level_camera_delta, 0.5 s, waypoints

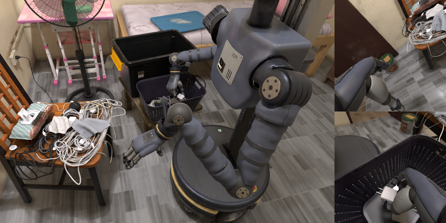R 134 897 1073, 49 86 -12, -58 22 -78, 18, tips 15 24 124, 14 69 125, 6 45 63, -10 42 56, -22 42 51. L -39 671 472, 0 100 0, 97 0 26, 96, tips 15 12 123, 21 -106 124, 4 -106 125, -13 -107 122, -28 -104 102. Camera 1317, 4 69 72, 100 -6 0

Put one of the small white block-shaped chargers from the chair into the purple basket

R533568508499502502485t501519495i503482495r500500500l500500500 L500500501
